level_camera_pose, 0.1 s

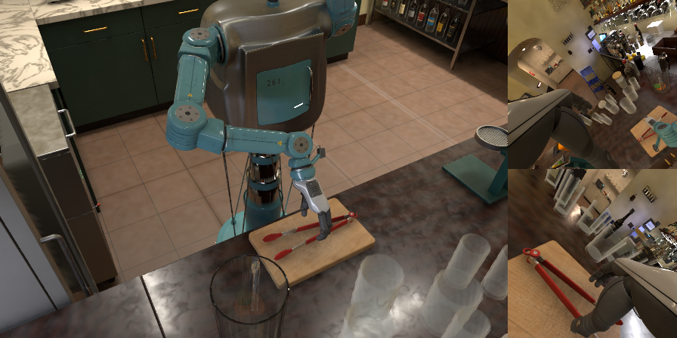R 158 853 723, -5 100 -4, 44 -1 -90, 72, tips 15 3 124, 24 91 125, 6 91 125. L 211 284 883, 0 100 0, -47 0 88, 96, tips 15 12 123, 21 -106 124, 4 -106 125. Camera 926, 0 67 74, 100 0 0
R539713431495600496544499410072t500500500i500500500m500500500 L553571471500600500453500588096t500500500i500500500m500500500

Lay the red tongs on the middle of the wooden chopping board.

R538702434495600497544499410072t500499500
